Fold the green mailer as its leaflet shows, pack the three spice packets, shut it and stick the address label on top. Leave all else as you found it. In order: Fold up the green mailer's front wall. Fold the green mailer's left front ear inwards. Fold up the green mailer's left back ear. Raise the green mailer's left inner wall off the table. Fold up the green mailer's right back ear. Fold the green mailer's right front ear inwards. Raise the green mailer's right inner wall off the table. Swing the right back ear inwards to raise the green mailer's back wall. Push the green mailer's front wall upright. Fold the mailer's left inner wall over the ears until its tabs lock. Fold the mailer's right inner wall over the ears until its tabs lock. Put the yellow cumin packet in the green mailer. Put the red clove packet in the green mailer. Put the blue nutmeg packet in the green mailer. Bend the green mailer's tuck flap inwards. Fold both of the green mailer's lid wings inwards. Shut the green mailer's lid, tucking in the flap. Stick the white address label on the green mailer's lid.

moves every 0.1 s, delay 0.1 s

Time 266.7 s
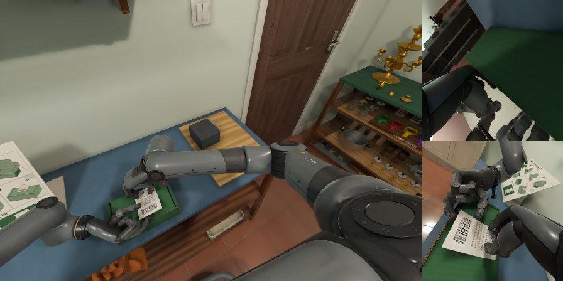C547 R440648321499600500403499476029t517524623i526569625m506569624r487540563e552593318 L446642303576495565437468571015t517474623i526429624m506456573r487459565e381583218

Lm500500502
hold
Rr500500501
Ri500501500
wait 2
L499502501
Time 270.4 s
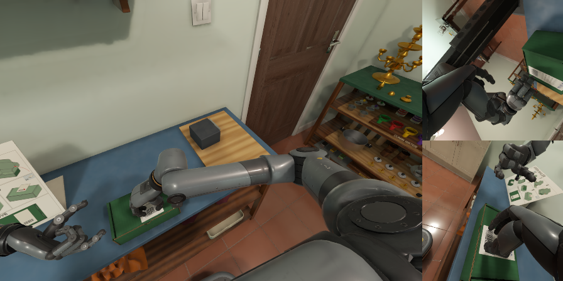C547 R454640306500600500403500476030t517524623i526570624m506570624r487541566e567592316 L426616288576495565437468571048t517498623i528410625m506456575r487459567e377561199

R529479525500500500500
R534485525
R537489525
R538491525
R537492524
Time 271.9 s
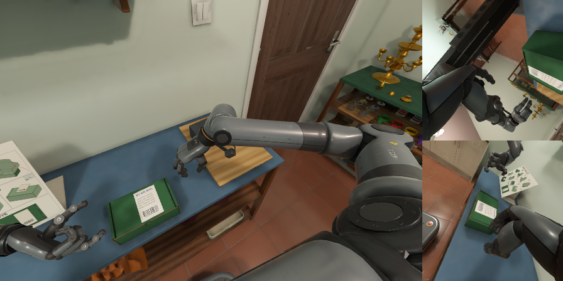C547 R486627330500600500403500476031t517523623i526570624m506571624r487541567e593574312 L426616288576495565437468571048t517498623i528410625m506456575r487459567e377561199

L501499499
hold
hold
hold
hold
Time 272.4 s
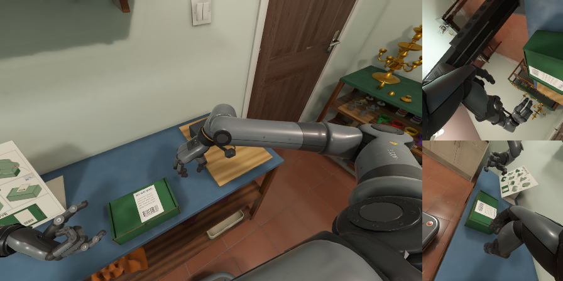C547 R486627330500600500403500476031t517523623i526570624m506571624r487541567e593574312 L426616287576495565437468571048t517498623i528410625m506456575r487459567e377561198

hold
hold
hold
hold
hold
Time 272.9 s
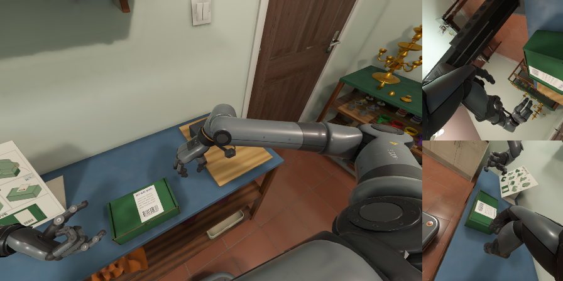C547 R486627330500600500403500476031t517523623i526570624m506571624r487541567e593574312 L426616287576495565437468571048t517498623i528410625m506456575r487459567e377561198

done
